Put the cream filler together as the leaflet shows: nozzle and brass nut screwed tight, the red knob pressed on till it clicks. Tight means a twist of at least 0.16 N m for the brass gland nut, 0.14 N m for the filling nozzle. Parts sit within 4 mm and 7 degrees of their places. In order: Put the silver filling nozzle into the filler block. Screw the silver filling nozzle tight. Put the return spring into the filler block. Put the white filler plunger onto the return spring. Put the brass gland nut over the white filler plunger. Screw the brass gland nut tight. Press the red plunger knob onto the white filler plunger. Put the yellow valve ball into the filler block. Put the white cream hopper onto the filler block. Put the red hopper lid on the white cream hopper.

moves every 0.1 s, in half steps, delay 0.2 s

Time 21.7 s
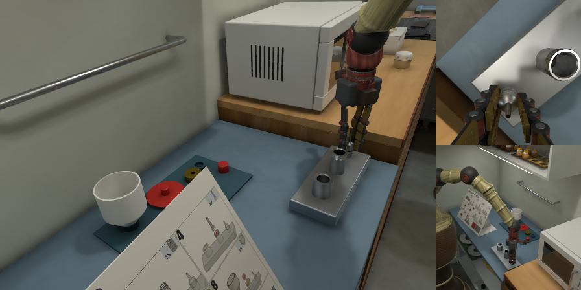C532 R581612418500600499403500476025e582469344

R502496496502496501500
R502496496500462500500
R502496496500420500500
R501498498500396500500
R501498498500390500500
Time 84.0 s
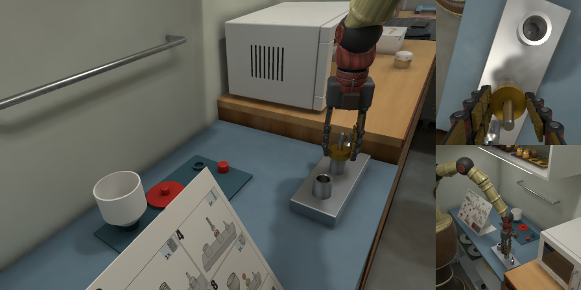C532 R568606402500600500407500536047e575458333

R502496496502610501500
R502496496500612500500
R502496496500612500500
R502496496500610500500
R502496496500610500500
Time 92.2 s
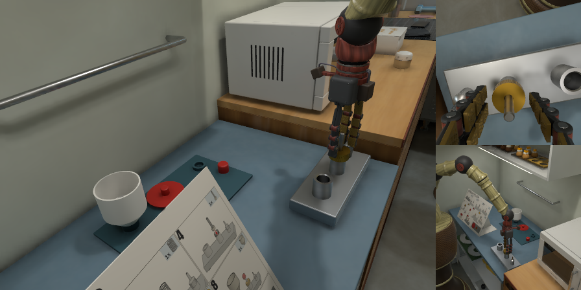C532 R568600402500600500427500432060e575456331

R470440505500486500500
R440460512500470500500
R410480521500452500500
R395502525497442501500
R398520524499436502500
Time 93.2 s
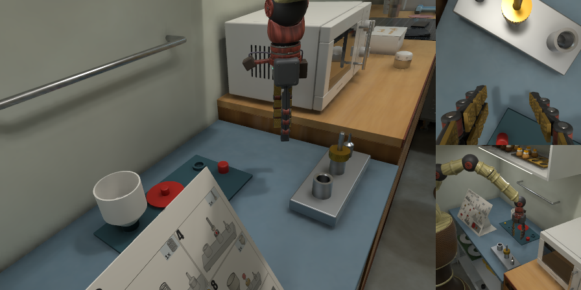C532 R532593411501600499496499400060e559457332

R407536515501434503500
R405538519502436501500
R408542522502440501500
R417542522501450503500
R434540518501464503500
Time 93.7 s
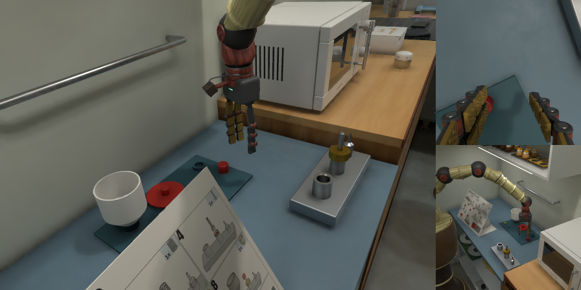C532 R507604416501600499554499416060e544471338

R461534511502480501500
R485530503502492501500
R500520500
R504508497501500503500
hold
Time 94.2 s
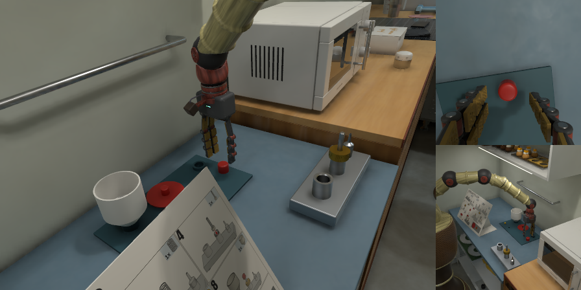C532 R494614420501600499573499432060e535486342

R501496498
R501496498500500500490
R500508500
R500528500
R500536500502502501500
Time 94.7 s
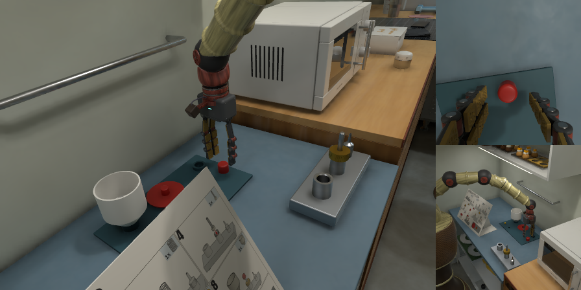C532 R494615420500600499573499432060e535487342

R501530498
R501514498
R502504496
hold
hold
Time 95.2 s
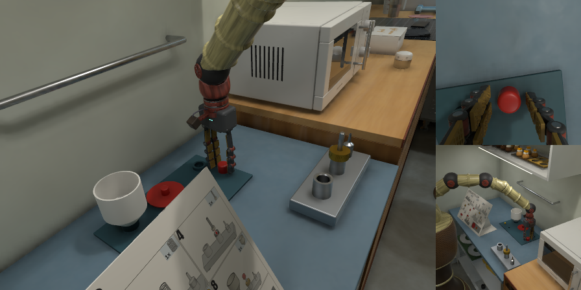C532 R494623420500600500572500431050e535493344

R502496496500500500472
hold
hold
hold
hold
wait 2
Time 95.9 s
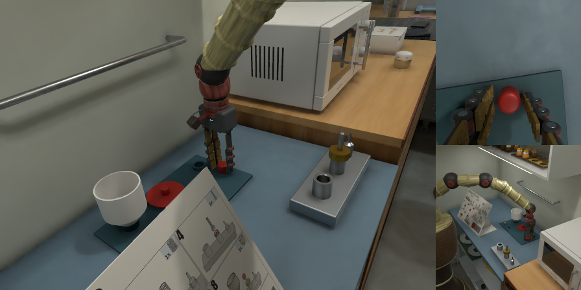C532 R494623420500600500572500431038e534493344

hold
hold
hold
hold
R506484496500496500500
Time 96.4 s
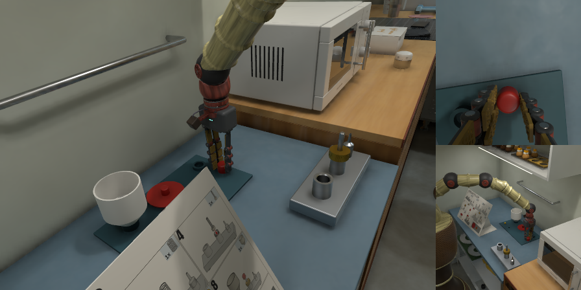C532 R494623420500600500572500431030e535493344

R516464495500492500500
R539444491500480500500
R568434481500464500500
R589434476500450500500
R596436475498440499500
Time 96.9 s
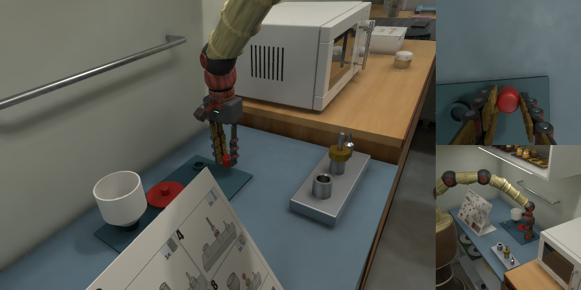C532 R500615419500600500580500440030e537486342

R594440474499436497500
R589446476499436497500
R586448477499434497500
R583446480498434499500
R583446480498434499500
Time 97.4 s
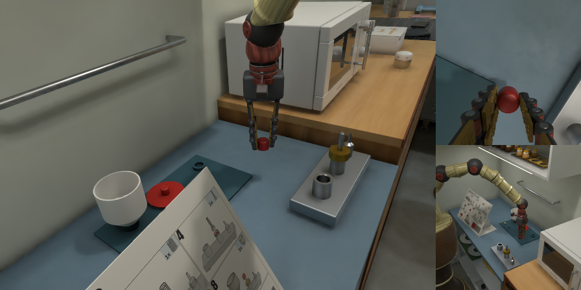C532 R525600412499600501600501492030e552465336

R586446481499434497500
R591446480499434497500
R597446478499436497500
R597454478498442499500
R592462478498452499500
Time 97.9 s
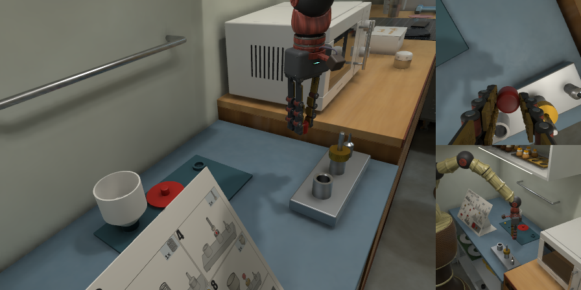C532 R548586407499600501586500552030e565451328

R577478481499466497500
R557494486499478497500
R531512491499486497500
R513524496
R504522497
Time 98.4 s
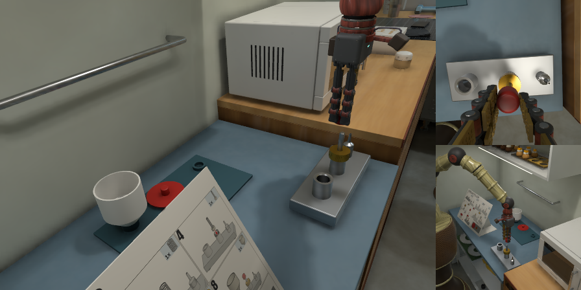C532 R568581402499600500563500578030e576444322

hold
hold
hold
hold
R501498498
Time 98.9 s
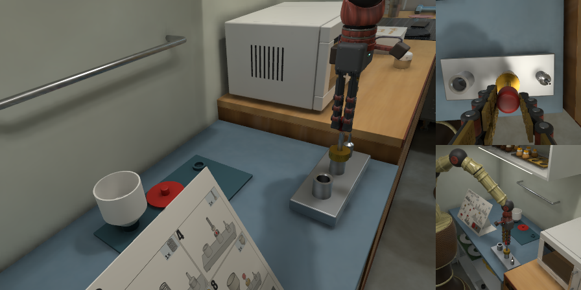C532 R569585402500600500562500579030e576446323

R499502497
R500504496
R500504496
R502504496
R502504496
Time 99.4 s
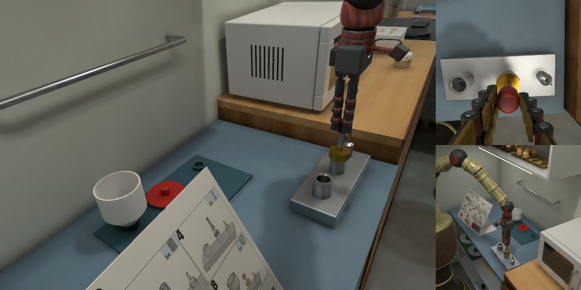C532 R569586402500600500562500579030e576446324

R501504498
R501506498
R501506498
R502506496
R502504496
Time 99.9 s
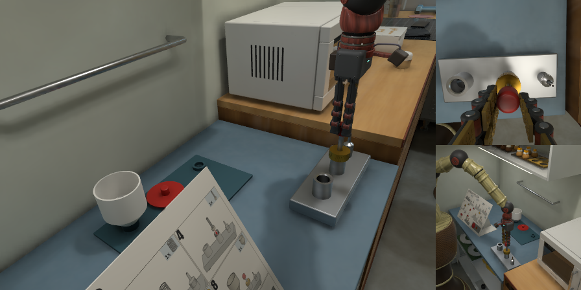C532 R569588402500600500562500579030e576448325

R500504496
R500506496
R502506496
R502508496
R502512496
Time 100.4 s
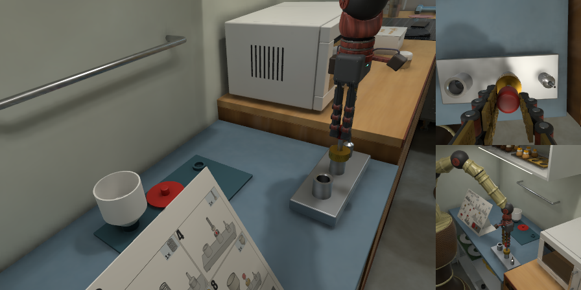C532 R568590402500600501562499579030e576449325

R501516494
R501520494
R501522494
R502526492
R502530492
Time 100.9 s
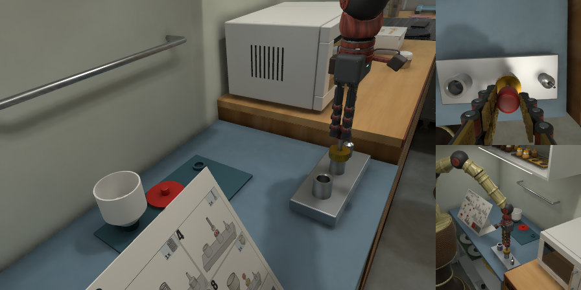C532 R568590402500600501562499578030e576449326

R502532492
R503536490
R501498498500500500500
R502496496
hold
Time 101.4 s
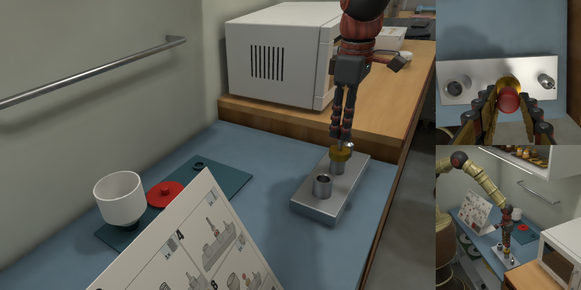C532 R569591402500600502562499578030e576450327

R503496495500500500500
hold
hold
hold
hold
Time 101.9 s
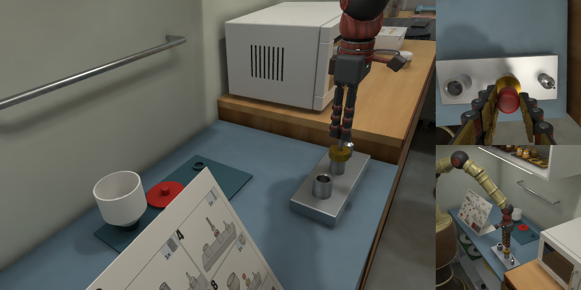C532 R569590402500600501562499578030e576449326

R500496496498500499514
R501496494
hold
hold
hold
hold
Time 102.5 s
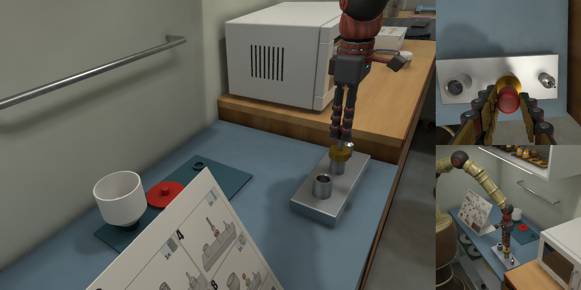C532 R569591402500600500562499578032e576449325

hold
hold
R501490498
R499474497
R491460495
